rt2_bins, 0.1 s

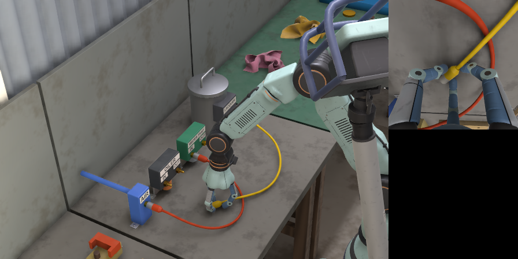R 430 114 20, 5 6 -100, -85 53 -1, 29, tips 0 -21 147, 20 12 147, -20 11 147. Base. Camera -289 1318 1347, 44 -67 -60, -86 -51 -5

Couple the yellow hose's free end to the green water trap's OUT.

0 128 128 128 128 128 128 235 128 129 128 127 127 128 129 127 128 128 128 128
